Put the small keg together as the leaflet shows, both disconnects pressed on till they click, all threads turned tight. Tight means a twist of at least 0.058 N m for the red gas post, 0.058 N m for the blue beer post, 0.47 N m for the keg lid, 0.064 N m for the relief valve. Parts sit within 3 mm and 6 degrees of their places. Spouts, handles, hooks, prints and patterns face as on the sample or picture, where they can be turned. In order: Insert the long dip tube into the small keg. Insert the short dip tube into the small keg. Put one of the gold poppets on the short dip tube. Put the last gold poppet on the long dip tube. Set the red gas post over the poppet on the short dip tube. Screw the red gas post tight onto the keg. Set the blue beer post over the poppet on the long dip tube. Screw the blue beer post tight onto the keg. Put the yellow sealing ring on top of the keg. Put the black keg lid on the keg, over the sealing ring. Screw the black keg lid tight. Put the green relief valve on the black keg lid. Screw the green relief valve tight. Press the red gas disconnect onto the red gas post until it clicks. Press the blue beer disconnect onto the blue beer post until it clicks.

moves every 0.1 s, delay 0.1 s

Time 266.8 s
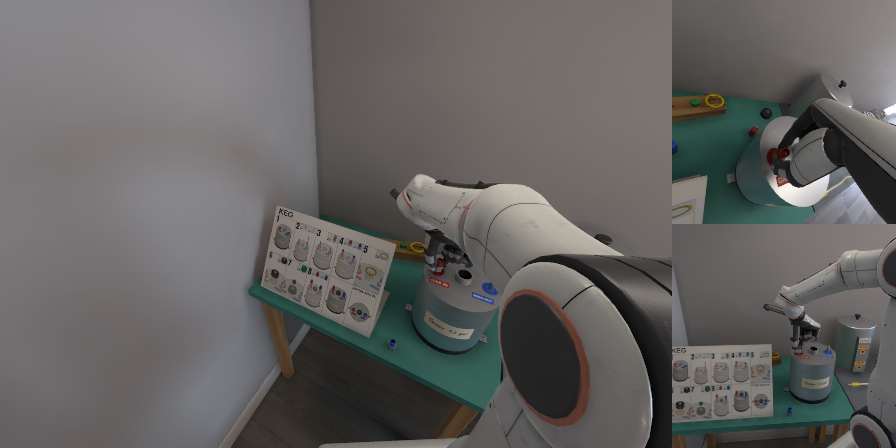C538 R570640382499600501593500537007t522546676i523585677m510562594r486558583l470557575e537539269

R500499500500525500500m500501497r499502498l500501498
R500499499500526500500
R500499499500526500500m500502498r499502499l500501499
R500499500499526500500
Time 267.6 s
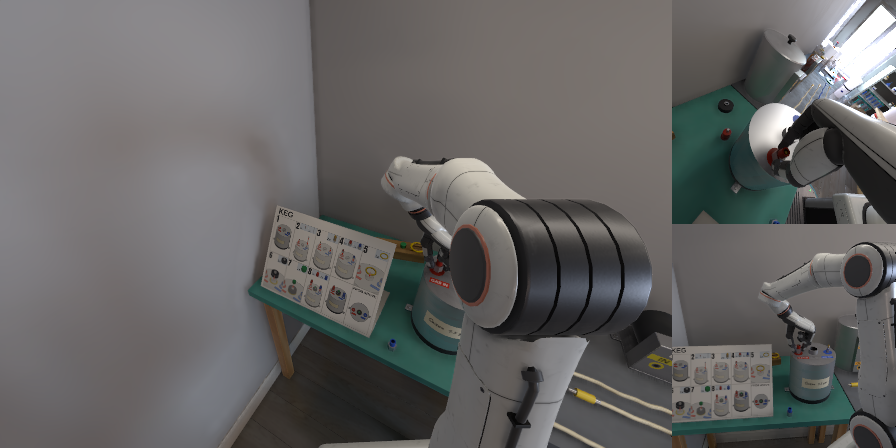C538 R570640381500600502594501467008t521546676i523585677m510564589r485560580l469560572e537543289

R500499499499527500500
R500500499499527500500
R501500499500526500500
R501499499500526500500
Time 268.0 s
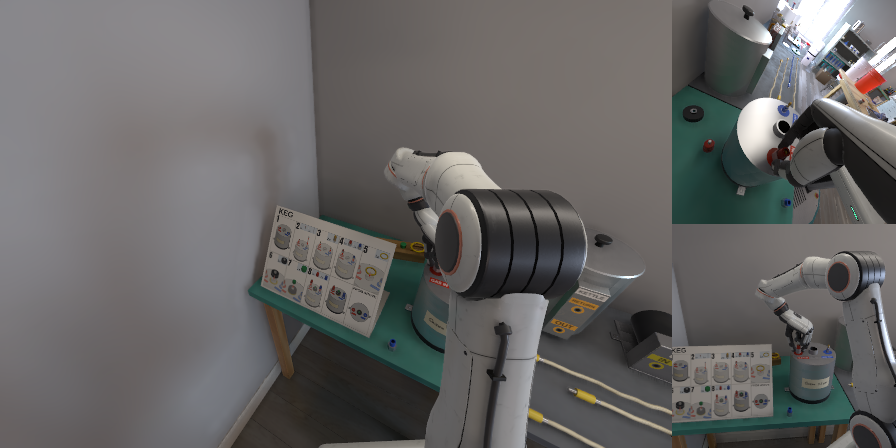C538 R570640381501600502570500429008t521546676i523585677m510564589r485560580l469560572e539549302

R501499499499526501500
R500500499499526501500
R500500499500518500500
R501499499500508500500
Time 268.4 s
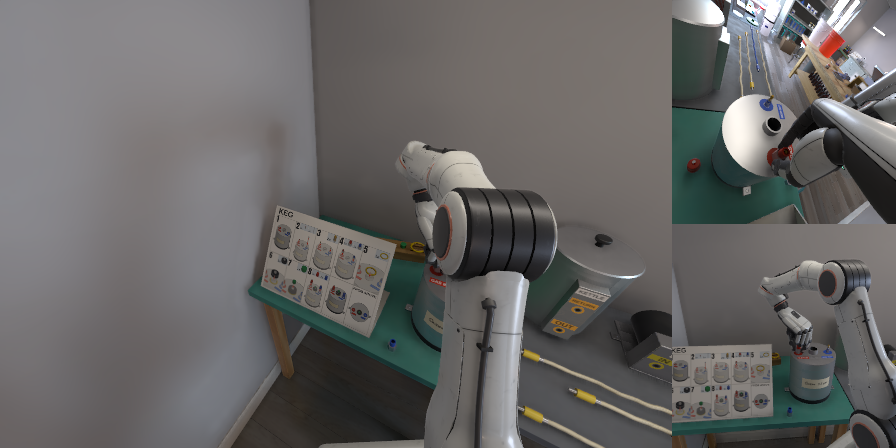C538 R570640381501600501539500408008t521546676i523585677m510564589r485560580l469560572e542553310

Rt503512497r500501499
hold
Rt503511497i501490497
Rt501505499i501495499
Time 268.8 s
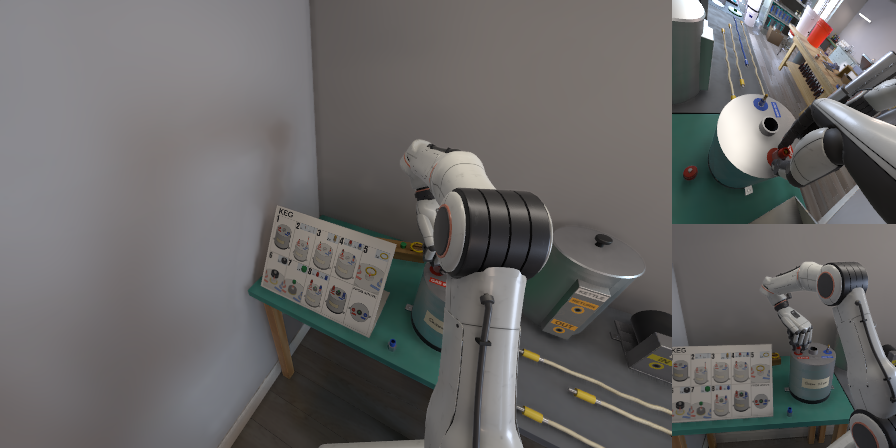C538 R570640381501600500535500406008t521546676i523585677m510564589r486561579l469560572e542554310

Rt499500500i500501500r500499500
Rt499499500
Rt500498500i500502500
R500500499t501498500i500502500
Rt501496500i500504500
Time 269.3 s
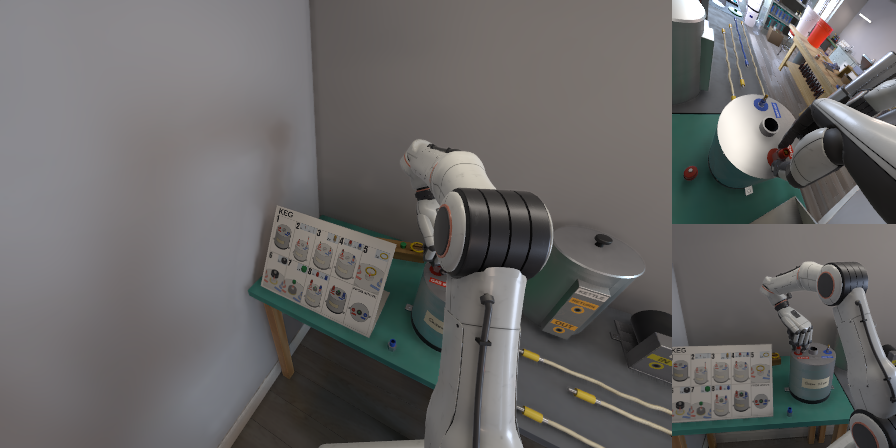C538 R570640381501600500535500406012t521543677i523587678m510564589r486560580l469560572e542554310

Rt500492500i499509500m500497505r500497504l501498505
Ri499509500m500499505r500498509
Rm499499510r500499507l501497508
Rm499500509r500500504l500499505
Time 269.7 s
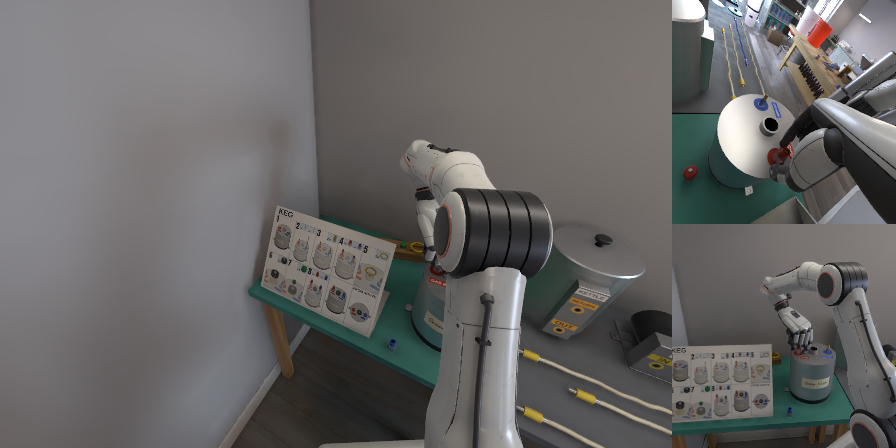C538 R570640381501600500535500406023t521536677i522597678m509562595r486558587l469557578e542554310

Rm499501506r500500503l500500504
R500499499500499500500m500500503r500500503l501500502
R500499499500487500500i499500500m500500503r500500503l501500502
R501499499500470500500m500500503r500500503l501500502
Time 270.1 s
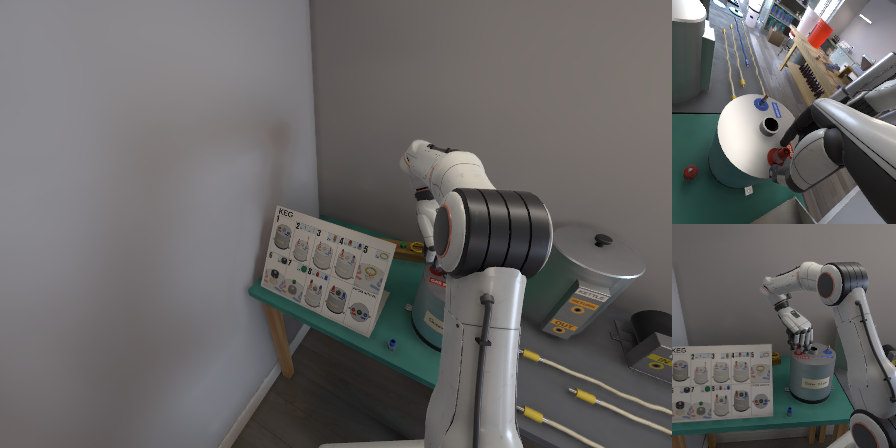C538 R570640381501600500543500410024t521535677i522598678m509562602r486558590l470556582e541553309

R500499498500460500500m500500503r500500503l500500502
R500498498501458500500l500499502
R500498499501457500500r500499501
R500498500500458500500
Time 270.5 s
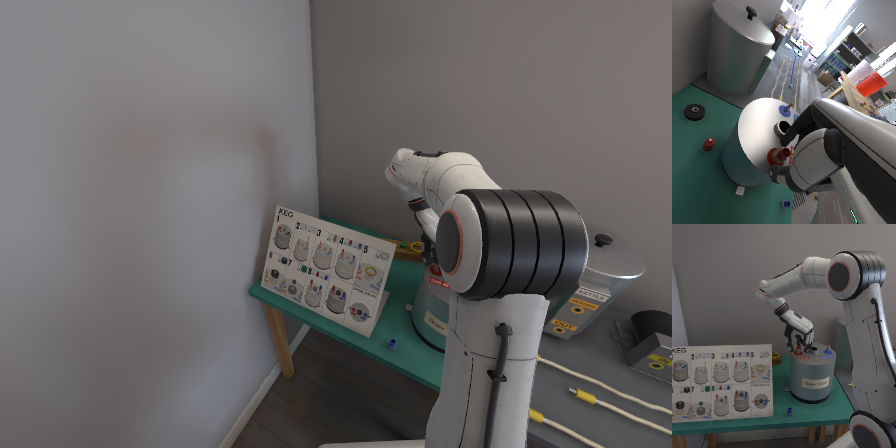C538 R570641381500600501587501451024t521535677i521598678m509562605r486557593l469556585e537545294

R500499500500457500500l501500500
R500498499501458500500
R500498499501457500500
R500498499501458500500
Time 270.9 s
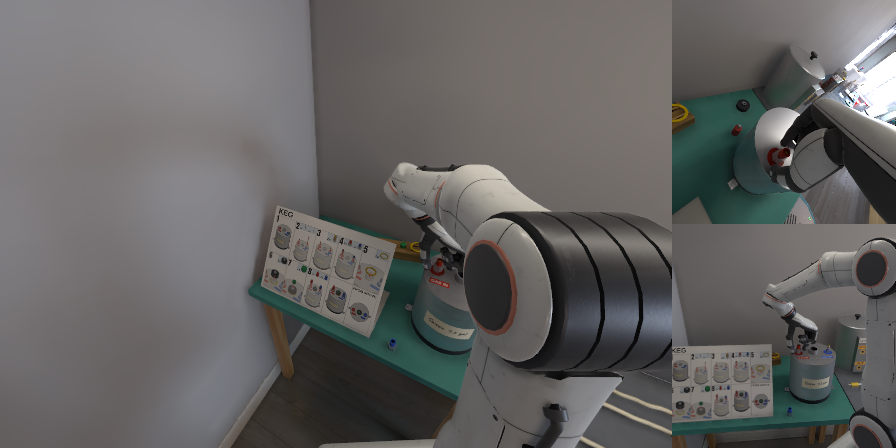C538 R570640382499600500600501505024t521535677i521598678m509562605r486557593l470556585e537541281

R500499499501470500500
R500498499502488500500
R500499499
R500499499501500500500
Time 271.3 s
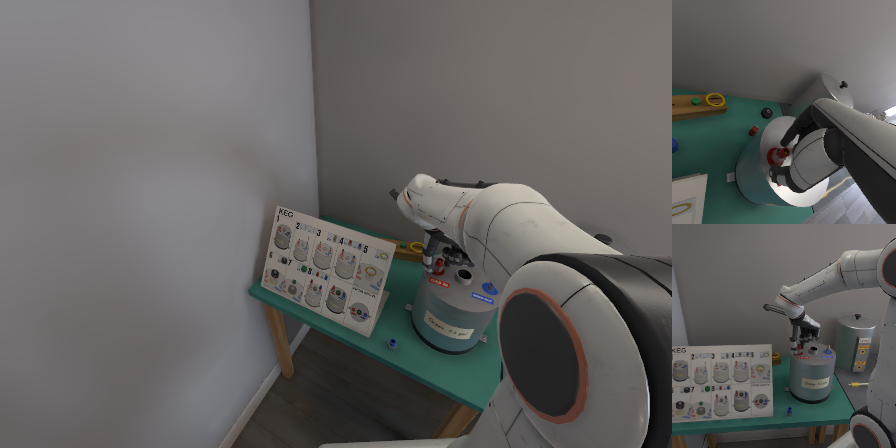C538 R570640382499600501592500539024t521535677i521598678m509562605r486557593l470556585e537539268

hold
hold
R497496498
R491491495
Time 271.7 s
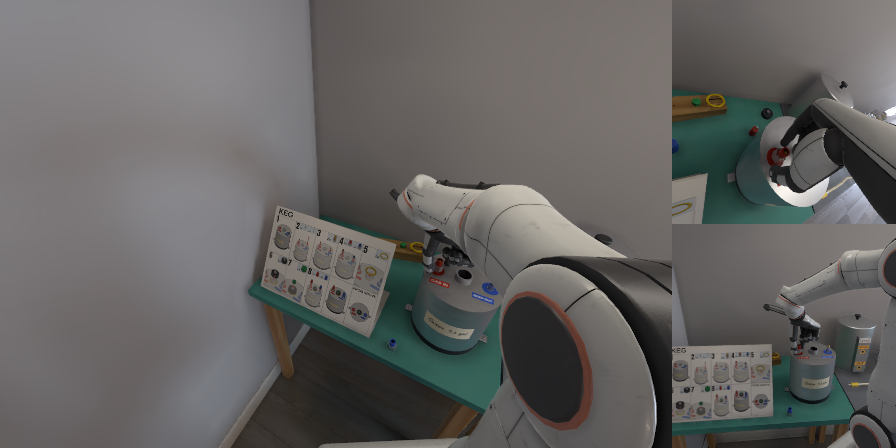C538 R570640381499600501592500539024t521535677i521598678m509562605r486557593l470556585e537538267

R488488493500501500500
R488488493
R492492489
R499497482i501495500
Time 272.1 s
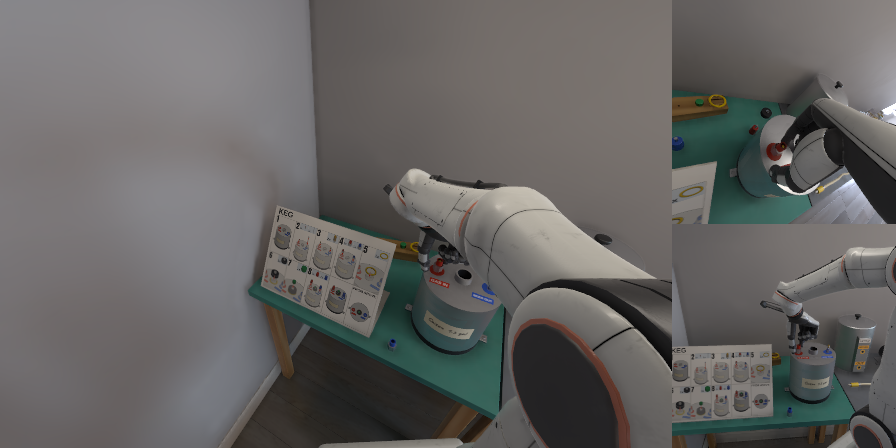C538 R565635378500600501592500539027t521535677i521604679m509562605r486557593l470556585e536538262

R515499493i501492499
R534499514i501493499
R531501524i500499500
R512501521i500501500
